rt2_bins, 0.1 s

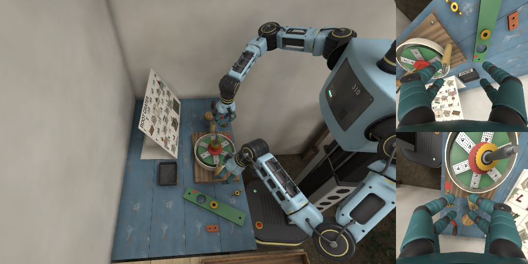R 462 -165 164, 1 0 -100, 96 29 1, 23, tips 18 -20 130, 19 19 130, -19 19 130, -19 -18 130. L 462 117 172, 32 -13 -94, 42 91 2, 71, tips 18 44 131, 19 -44 131, -19 -44 131, -19 44 131. Base. Camera 568 529 959, 1 -61 -79, -100 -5 2

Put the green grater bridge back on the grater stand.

0 125 118 123 128 128 168 222 128 132 127 128 122 126 128 122 126 128 134 126 132 140 117 132 140 128 92 128 128 128 128 128 128 128 128 128 128 128 128 128 128 128
